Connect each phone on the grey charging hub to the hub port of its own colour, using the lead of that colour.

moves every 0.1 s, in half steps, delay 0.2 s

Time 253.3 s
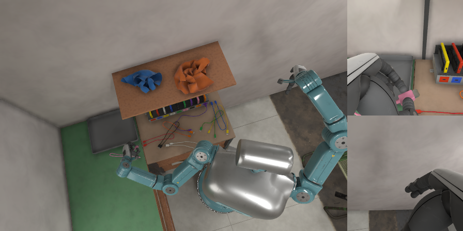C571 R615751371500600500538500592096t515488623i521606624m504606625e647741301 L411856316546582535568493427004t518467606i518441608m506455564e466839259

L511580502494508506500
L512578504494510506500
L512578504494510506500e518524517
L512580504496510505500
L511580505496508505500
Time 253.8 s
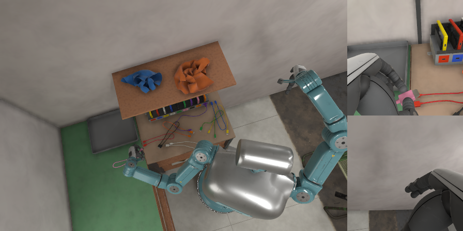C571 R615751371500600500538500592096t515488623i521606624m504606625e647741301 L414877316543586527563493423004t518467606i518441608m506455564e473846261

L511578505496508508500
L512578504496510508500t500496498i501506497
L512578504494510506500i501505497m500500499
L511576502494508506500
L509572503496508505500i501506497
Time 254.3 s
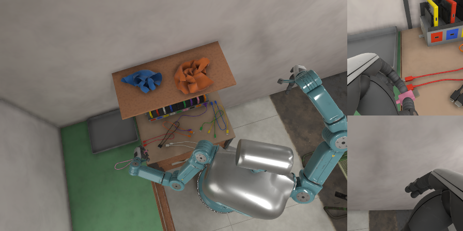C571 R615751371500600500538500592096t515488623i521606624m504606625e647741301 L417898317541589521557493418004t518467606i518441608m506455564e477851265

L508560502498506504500t500497499i501504498
L504544502t500497498i501505497
L501528502
L500516500
L500508500m500501501
